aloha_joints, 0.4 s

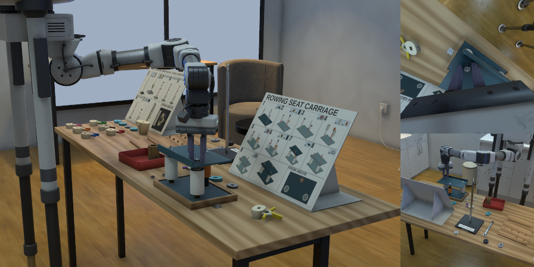R joints 20 98 96 96 82 84 18, 444 -490 136, 0 1 -100, -73 69 1, 21. Torso joints 592. Base. Camera -299 -1731 539, 51 83 -23, 85 -52 0
[0.347, 1.711, 1.681, 1.678, 1.438, 1.460, 0.319, 0.19, 0.592, 0.000, 0.000, 0.000]

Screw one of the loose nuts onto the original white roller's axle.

[0.348, 1.751, 1.718, 1.679, 1.398, 1.415, -0.663, 0.19, 0.592, 0.000, 0.000, 0.000]
